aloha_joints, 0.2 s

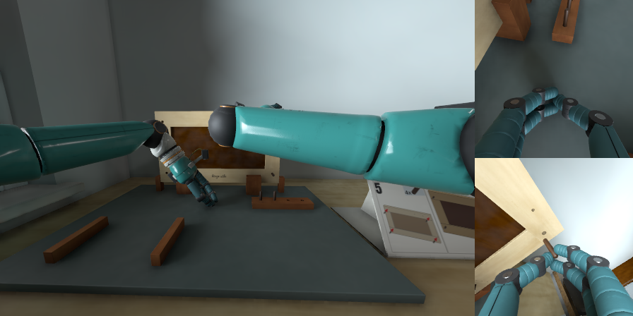R joints 76 15 -56 70 -31 -96 115, 681 -92 257, 84 -54 7, -34 -43 84, 0, tips 0 -8 145, 12 8 147, -12 1 144. L joints 67 32 -35 54 83 -76 31, 624 103 34, 12 -57 -81, -98 -19 -2, 0, tips 0 8 144, 12 -2 146, -12 0 142. Torso joints 483. Base. Head 3 10. Camera 200 4 236, 98 5 -18, 5 -100 0
[1.169, 0.552, -0.612, 0.937, 1.455, -1.324, 0.545, 0.00, 0.000, 0.008, 0.144, 0.012, -0.002, 0.146, -0.012, 0.000, 0.142, 1.323, 0.255, -0.972, 1.227, -0.545, -1.667, 2.013, 0.00, 0.000, -0.008, 0.145, 0.012, 0.008, 0.147, -0.012, 0.001, 0.144, 0.483, 0.000, 0.000, 0.000, 0.049, 0.180]

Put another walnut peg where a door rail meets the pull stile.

[1.158, 0.547, -0.617, 0.929, 1.451, -1.321, 0.540, 0.00, 0.000, 0.007, 0.144, 0.012, -0.002, 0.146, -0.012, -0.004, 0.145, 1.334, 0.227, -0.976, 1.156, -0.595, -1.656, 2.091, 0.00, 0.000, 0.000, 0.141, 0.012, -0.003, 0.142, -0.012, -0.001, 0.143, 0.482, 0.000, 0.000, 0.000, 0.047, 0.180]
